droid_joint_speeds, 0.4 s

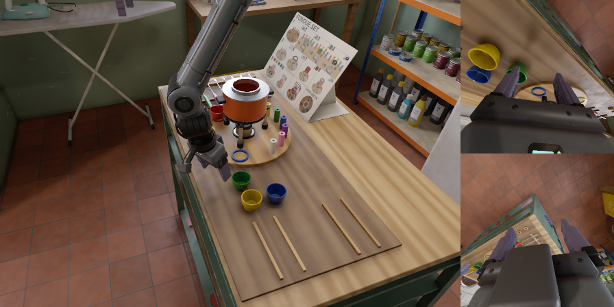R joints 25 -7 -14 79 1 -105 15, 554 -106 318, 0 0 -100, 0 -100 0, 94. L joints 12 69 -70 68 -43 10 -47, 162 537 87, -19 -23 -95, 78 -63 -1, 70. Torso joints 771. Base. Camera 95 1215 735, 3 -76 -65, -100 -4 0

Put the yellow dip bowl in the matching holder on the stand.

[0.00, 0.00, 0.00, 0.00, 0.00, 0.00, 0.00, 0.00, -0.51, 0.10, 0.09, -0.33, 0.47, 0.52, 0.30, 0.26, 0.000, 0.000, 0.000, 0.000]
